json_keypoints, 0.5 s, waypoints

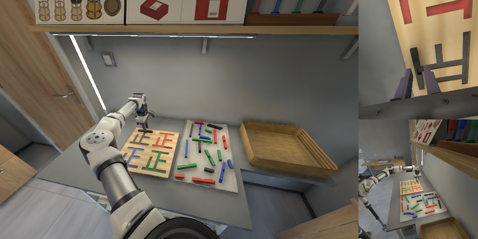R 848 263 53, 1 1 -100, -100 8 -1, 24. Base. Head 3 38. Camera 256 4 599, 79 4 -62, 5 -100 0
{"arm": {"points": [847.2, 262.0, 172.9, 870.0, 261.1, 53.1, 826.0, 264.5, 52.8]}, "base": [0.0, 0.0, 0.000], "head": [0.052, 0.664]}

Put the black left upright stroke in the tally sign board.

{"arm": {"points": [808.9, 135.3, 183.1, 828.6, 145.8, 63.2, 789.6, 125.2, 63.0]}, "base": [-0.1, 0.9, 0.000]}
